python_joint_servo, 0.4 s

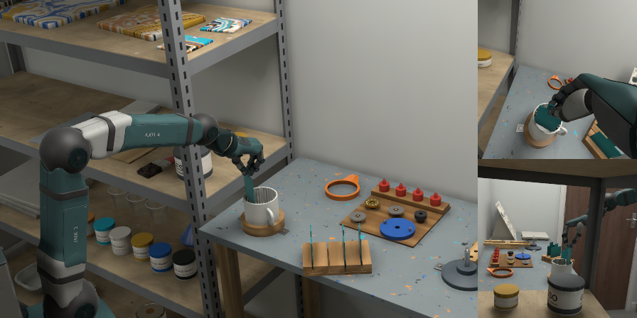R joints -16 5 106 25 26, 589 184 174, 10 30 -95, 99 -7 8, 0, tips 15 41 124, 23 54 125, 7 53 125. Torso joints 478. Base. Camera -123 -1326 1074, 37 81 -46, 88 -46 -10
arm.servo_j([-0.283, 0.083, 1.843, 0.432, 0.453])
arm.gripper.move(0.000)
arm.move_thumb(0.015, 0.041, 0.124)
arm.move_index(0.023, 0.054, 0.125)
arm.move_middle(0.007, 0.053, 0.125)
torso.move(0.478)
base.move(0.000, 0.000, 0.000)

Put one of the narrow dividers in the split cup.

arm.servo_j([-0.282, 0.091, 1.864, 0.402, 0.453])
arm.move_thumb(0.016, 0.054, 0.119)
arm.move_index(0.023, 0.049, 0.123)
arm.move_middle(0.006, 0.048, 0.122)
